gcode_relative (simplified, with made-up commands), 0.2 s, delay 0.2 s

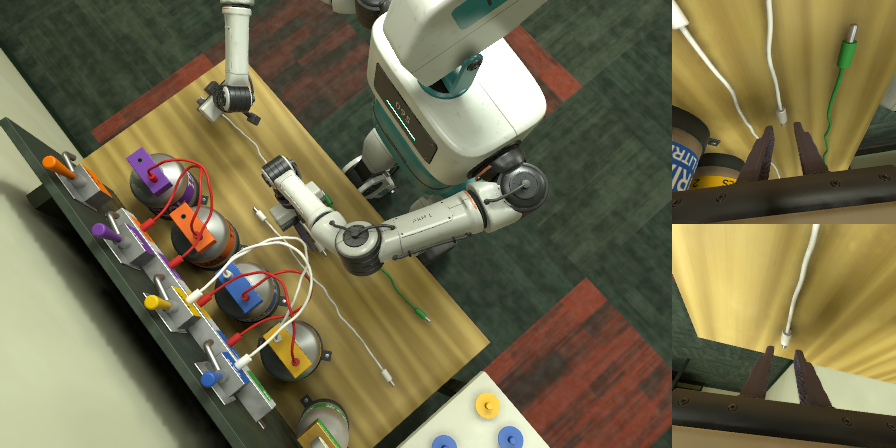R 437 -464 52, 20 -61 -77, 95 32 0, 32. L 385 50 53, -4 55 -84, -100 -7 0, 32. Base. Camera 485 299 1354, -12 -20 -97, -85 53 0

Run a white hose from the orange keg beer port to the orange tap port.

T1 G91 G1 X0.0 Y0.0 Z0.0 A-0.3 B0.1 C0.1 S32.4
